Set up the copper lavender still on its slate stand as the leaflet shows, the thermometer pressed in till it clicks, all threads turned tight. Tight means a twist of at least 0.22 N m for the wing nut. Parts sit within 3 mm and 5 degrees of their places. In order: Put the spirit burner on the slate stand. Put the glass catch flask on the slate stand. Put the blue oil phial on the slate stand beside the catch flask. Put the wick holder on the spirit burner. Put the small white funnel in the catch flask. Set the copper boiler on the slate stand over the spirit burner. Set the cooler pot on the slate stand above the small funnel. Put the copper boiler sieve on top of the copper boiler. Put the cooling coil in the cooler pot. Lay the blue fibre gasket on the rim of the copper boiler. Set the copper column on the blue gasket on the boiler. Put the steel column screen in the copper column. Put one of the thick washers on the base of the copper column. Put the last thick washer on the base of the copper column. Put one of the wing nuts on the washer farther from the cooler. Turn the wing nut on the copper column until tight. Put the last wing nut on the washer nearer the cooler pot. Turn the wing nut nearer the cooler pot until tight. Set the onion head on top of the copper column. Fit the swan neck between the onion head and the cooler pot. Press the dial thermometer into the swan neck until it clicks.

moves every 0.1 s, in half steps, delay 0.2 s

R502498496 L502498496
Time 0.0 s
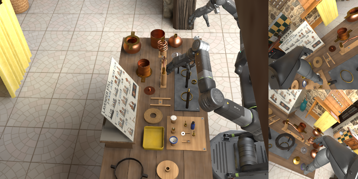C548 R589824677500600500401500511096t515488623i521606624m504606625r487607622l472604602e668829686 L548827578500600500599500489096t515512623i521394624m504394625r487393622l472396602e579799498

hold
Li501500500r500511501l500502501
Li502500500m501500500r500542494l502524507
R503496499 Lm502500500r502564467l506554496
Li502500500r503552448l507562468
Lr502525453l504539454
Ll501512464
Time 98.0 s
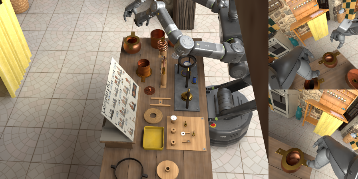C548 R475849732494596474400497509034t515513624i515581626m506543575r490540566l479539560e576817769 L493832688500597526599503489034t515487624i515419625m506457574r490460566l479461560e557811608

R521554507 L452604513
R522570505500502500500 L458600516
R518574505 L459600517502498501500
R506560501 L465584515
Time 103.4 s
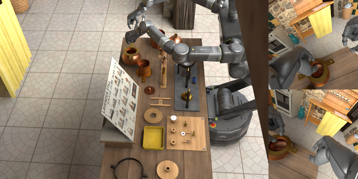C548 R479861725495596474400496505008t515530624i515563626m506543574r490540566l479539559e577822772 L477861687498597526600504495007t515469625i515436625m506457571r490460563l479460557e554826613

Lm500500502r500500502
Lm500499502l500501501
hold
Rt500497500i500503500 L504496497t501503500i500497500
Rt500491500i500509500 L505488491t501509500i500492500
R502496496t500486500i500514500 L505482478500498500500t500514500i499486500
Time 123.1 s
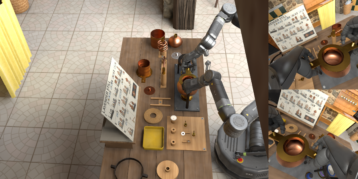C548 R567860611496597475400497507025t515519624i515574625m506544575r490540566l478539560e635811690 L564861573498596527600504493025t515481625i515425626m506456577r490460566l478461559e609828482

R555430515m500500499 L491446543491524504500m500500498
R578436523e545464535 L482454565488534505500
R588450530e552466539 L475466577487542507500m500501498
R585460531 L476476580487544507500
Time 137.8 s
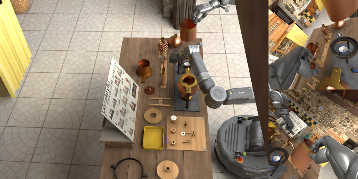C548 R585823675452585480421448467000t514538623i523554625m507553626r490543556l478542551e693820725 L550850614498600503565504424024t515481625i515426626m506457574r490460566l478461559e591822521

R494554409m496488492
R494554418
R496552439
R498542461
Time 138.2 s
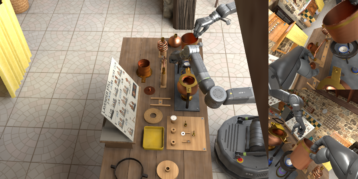C548 R584837654453585478423448463000t515538623i523553625m508553626r490543556l478542551e686818723 L550850614498600503565504424024t515481625i515426626m506457574r490460566l478461559e591822521

R501530480m497486492
R501520494
R501508498
R503500499
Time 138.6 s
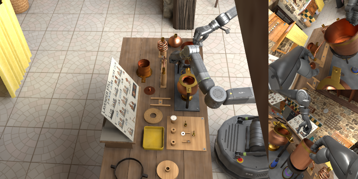C548 R583843651453585478423448463000t515538623i523553625m508553626r490543556l478542551e683821723 L550850614498600503565504424024t515481625i515426626m506457574r490460566l478461559e591822521

hold
hold
hold
R501496498
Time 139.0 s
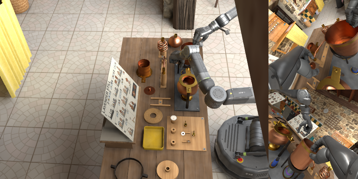C548 R583844651453585478423448463000t515538623i523553625m508553626r490543556l478542551e683821723 L550850614498600503565504424024t515481625i515426626m506457574r490460566l478461559e591822521

Rt504521492i498488495m497485491
R501494498499500506500
R499494497498500508500
R499494497498500508500
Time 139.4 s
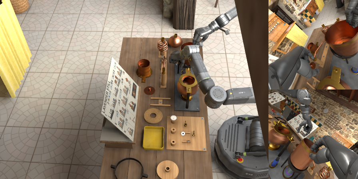C548 R583844651451584477424446464000t515538624i523553625m509553626r490543556l478542551e683821723 L550850614498600503565504424024t515481625i515426626m506457574r490460566l478461559e591822521

R498494499498500508500
hold
R501494498
hold
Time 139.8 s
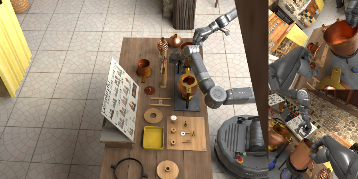C548 R582844651448582477426443464000t515538624i523553625m509553626r490543556l478542551e684823724 L550850614498600503565504424024t515481625i515426626m506457574r490460566l478461559e591822521

R501494498499500502500t505522491m496485490
hold
hold
hold
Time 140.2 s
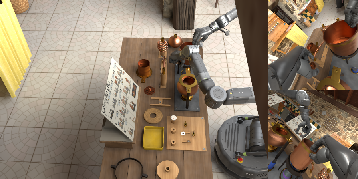C548 R582844651448582476426443464000t515538624i523554625m506553625r490543556l478542551e683823724 L550850614498600503565504424024t515481625i515426626m506457574r490460566l478461559e591822521

hold
hold
R502496496
hold
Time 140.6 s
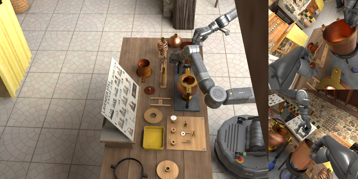C548 R582844651448582476426443464000t515538624i523554625m505552625r490543556l478542551e683823724 L550850614498600503565504424024t515481625i515426626m506457574r490460566l478461559e591822521

hold
R504496497
hold
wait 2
R505496496
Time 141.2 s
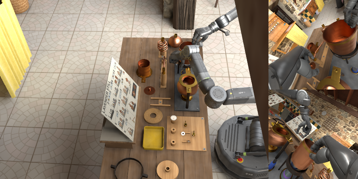C548 R582844651448582476426443464000t515538624i523554625m505552625r490543556l478542551e683823724 L550850614498600503565504424024t515481625i515426626m506457574r490460566l478461559e591822521

R505496494t504521491m500486491
R505500494
R505504494
R505506496
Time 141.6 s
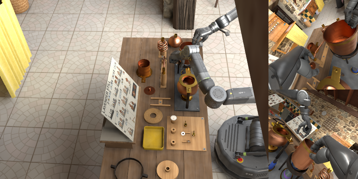C548 R583844650448582476426443464000t515538624i523554625m505553625r490543556l478542551e683823724 L550850614498600503565504424024t515481625i515426626m506457574r490460566l478461559e591822521

R504506497
R504506497
R504508497
R501508498
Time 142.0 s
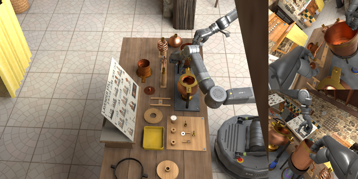C548 R583847650448582476426443464000t515538623i523554625m505552625r490543556l478542551e683824724 L550850614498600503565504424024t515481625i515426626m506457574r490460566l478461559e591822521

R501508498
R502508496
R500494496
hold
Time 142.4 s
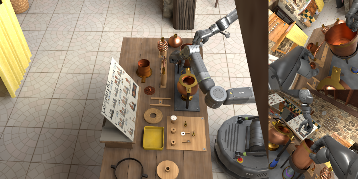C548 R583849651448582477426443464000t515538623i523554625m505552625r490543556l478542551e684825724 L550850614497600503565504424024t515481625i515426626m506457574r490460566l478461559e591822522

hold
hold
hold
hold
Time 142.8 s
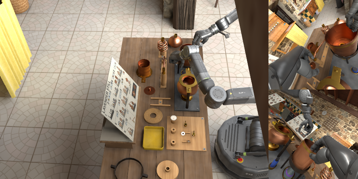C548 R583848650449582476426443464000t515538623i523554625m505552625r490543556l478542551e683825724 L550850614498600503565504424024t515481625i515426626m506457574r490460566l478461559e591822521

R501496498t502511496i499493497m500493496
Rt500499500i500499500m500499500
R502494496500500500500i500501500m500501500
Rt500499500i500502500m500502500
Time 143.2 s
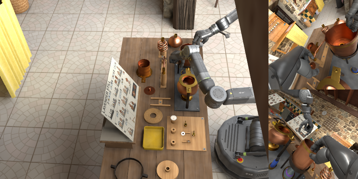C548 R583848650448582476426443464001t515537624i523554625m505552625r490543556l478542551e683825724 L550850614498600503565504424024t515481625i515426626m506457574r490460566l478461559e591822521

R504496497t500500499i500502499m500502499
Rt501499500i500503500m500503500
Rt501493500i500509500m500509500r500499504l501498502
Rt501492500m500509500l500499503
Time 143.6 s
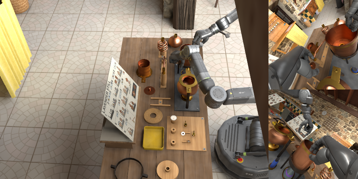C548 R583848650448582476426443464007t515534624i523557625m505555625r490543556l478542551e683825724 L550850614498600503565504424024t515481625i515426626m506457574r490460566l478461559e591822521

Rt500494500m501507500r500498507l501498506
Rt500499500l500499503
Rr500500504l501498503
Rm500501500r500500502l501499503
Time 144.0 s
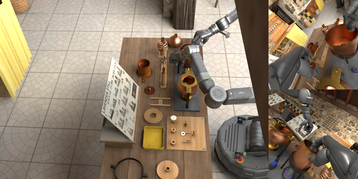C548 R583848650448582476426443464022t515527624i523565625m506564625r490541562l479540556e683825724 L550850614498600503565504424024t515481625i515426626m506457574r490460566l478461559e591822521

Rr500500502
Rl500500502
Rr500500502l500500501
Rr500499501
Lt500503501i501495501m500500504
Lt499513501i501485501m499495522
Lt500523500i504479500m499472543
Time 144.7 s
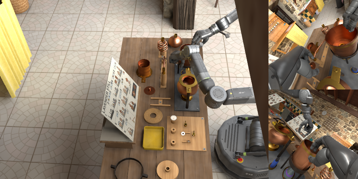C548 R583848650448582476426443464022t515528624i523565625m506565625r490540566l479539559e683825724 L550850614498600503565504424025t515481625i515425626m506457575r490460566l478461559e591822521

Lt500526498i506477498m499448544
Lt500520497m501448528
Li505491499m501463509
Li503495499m501481501
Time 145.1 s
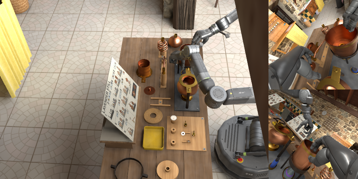C548 R583848650448582476426443464022t515528624i523565625m506565625r490540566l479539559e683825724 L550850614498600503565504424078t515505625i520401626m505422622r490460566l478461559e591822521

hold
hold
hold
hold
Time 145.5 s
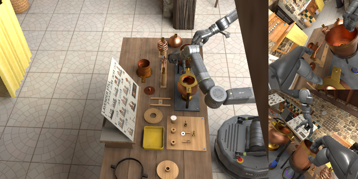C548 R583848650448582476426443464022t515528624i523565625m506565625r490540566l479539559e683825724 L550850614498600503565504424096t515512623i524394624m506394626r490460566l478461559e591822521

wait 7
R507488499t500494500i500507500m500507500 Lt500489502i500509502m500506500
R516476504t500488500i500513500m500513500 Lt500483502i500515502m500511500
R523460512t500488500 Lt500484501i500514501m500511500
R529452522501502498500 Lt500489500i500510500m500511500
R522452543501506494500i500503500 Lt500490500i500509500m500511500
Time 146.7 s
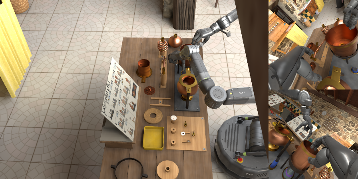C548 R586842652448582477426443464044t515517624i523577625m506577625r490540566l479539559e687824724 L550850614498600503565504424074t515496625i524409626m506404626r490460566l478461559e591822521

R509460568502510488500m500501500 Lt500487500i500510500m500512500
R493476591502514483500 Lt500493500i500509500m500512500
R480490602504518480500 Lt500496500i500509500m500512500
R470502604504522475500e493488496 Lt500498500i500505500m500505500
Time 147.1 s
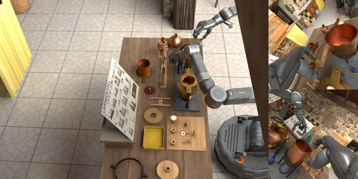C548 R588836665453586481419450469048t515515624i523578625m506578625r490540566l479539559e694822725 L550850614498600503565504424051t515485625i524419626m506417626r490460566l478461559e591822521

R466508604505526473500e478482495 Li500505500m501506500
R462514602506526471500e465482493 Lt500497500
R460520601506526471500e457482491 Lt500499499i500503499m500502499
R457520599506526471500 Lt501491499i500505499m500505499r500500499l501500499
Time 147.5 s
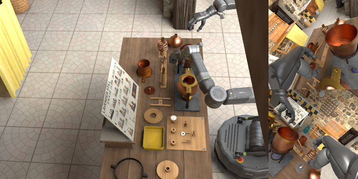C548 R581839688468594490407467483048t515515624i523578625m506578625r490540566l479539559e690819724 L550850614498600503565504424042t515483625i524426626m507425626r490460566l478461559e591822521

R457522599507526474500 Lt500498500i500500499m499500500r499500500l500500501
R457524595506524476500
R459526591507520479500 Li500497500m500498500r500500501l500500501
R464522578506516485500
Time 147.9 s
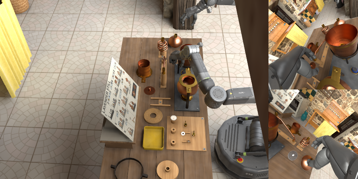C548 R572845712488599497401488501048t515515624i523578625m506578625r490540566l479539559e679816721 L550850614498600503565504424037t515479624i524427625m506427625r490460566l478461560e591822521

R471518564504512488500
R482512543504508493500
R490506524e481492492
R495502509e489494494
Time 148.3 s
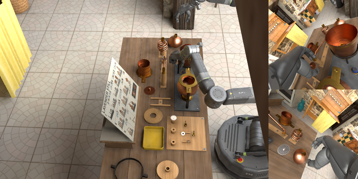C548 R566849724496600500400496507048t515515624i523578625m506578625r490540566l479539559e669815718 L550850614498600503565504424039t515480624i524426625m506426625r490460566l479461560e591822521

hold
hold
hold
hold
B502503500
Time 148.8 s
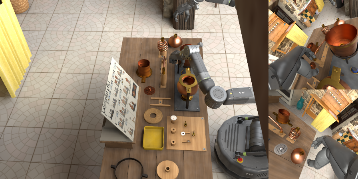C548 R566849725496600500400496508048t515515624i523578625m506578625r490540566l479539559e669815718 L550850614498600503565504424039t515480624i524426625m506426625r490460566l479461560e591822521

B509512500
R500496496 B517524500
R493498492501500498500 B525534500
B531542501
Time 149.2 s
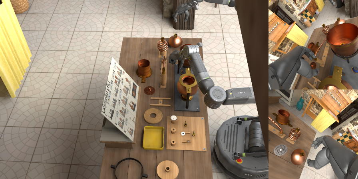C548 R562849722495600500400495508048t515515624i523578625m506578625r490540566l479539559e664815713 L546849611497600502565504424039t515480624i524426625m506426625r490460566l479461560e586822517

B534547501
B533547501
B530541500
B525534500
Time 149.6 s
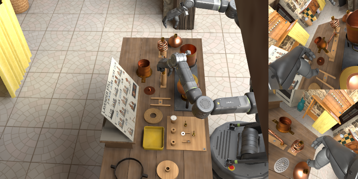C548 R541849705497600501400497507048t515515624i523578625m506578625r490540566l479539559e645815698 L526850594498600503566504425039t515480624i524426625m506426625r490460566l479461560e568822502

B516523500
B507510501
hold
hold
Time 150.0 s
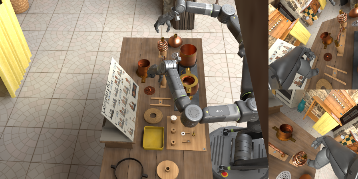C548 R531849697497600501400497507048t515515624i523578625m506578625r490540566l479539559e635815690 L516850585498600503566504425039t515480624i524426625m506426625r490460566l479461560e558822493

hold
hold
hold
hold
